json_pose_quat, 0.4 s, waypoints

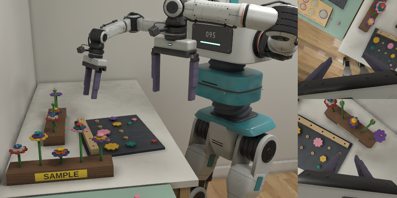R 437 -427 131, 19 -1 -98, 0 -100 1, 59. L 460 138 281, 0 0 -100, 17 -99 0, 128. Camera 1198 937 602, -60 -74 -30, -78 62 1
{"right": {"position": [0.437, -0.427, 0.131], "rotation": [0.006, 0.995, 0.002, 0.096], "gripper": 0.059}, "left": {"position": [0.460, 0.138, 0.281], "rotation": [0.001, 0.996, 0.086, 0.000], "gripper": 0.128}}

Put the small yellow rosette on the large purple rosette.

{"right": {"position": [0.388, -0.297, 0.083], "rotation": [-0.004, 0.993, 0.084, 0.079], "gripper": 0.055}}
